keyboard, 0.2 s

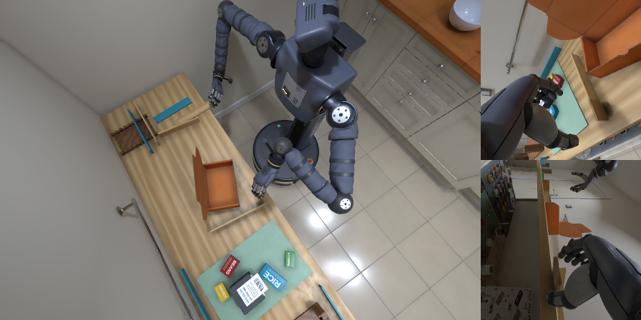R -232 1186 755, -59 45 -67, 50 -44 -74, 61, tips 15 9 124, 21 85 125, 4 85 125, -13 85 122, -27 87 110. L 60 998 200, 17 90 -39, 84 7 54, 75, tips 15 -2 125, 21 -91 125, 4 -92 125, -13 -92 122, -27 -92 108. Base. Camera 1995, -5 95 31, 100 5 0

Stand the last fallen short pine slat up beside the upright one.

R> s1 k7 l5 x6 thumb 0 1 0 index 0 -1 1 middle 0 -2 0 ring 0 -2 0
